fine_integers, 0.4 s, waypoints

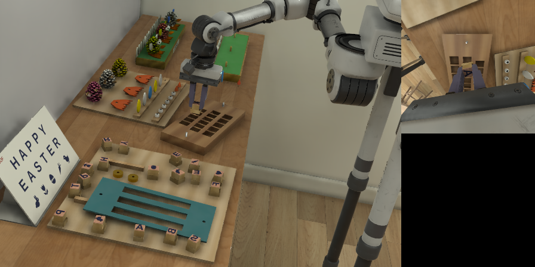R 628 -137 915, 0 1 -100, 100 -10 -1, 20. Base. Camera 484 1402 1661, 7 -88 -48, -98 -15 13
62834,-13701,91508,-23159,-21038,-100,1973,0,0,0

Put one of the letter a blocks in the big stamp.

63674,-25367,90986,-25124,-18740,8,991,-10,4,-1
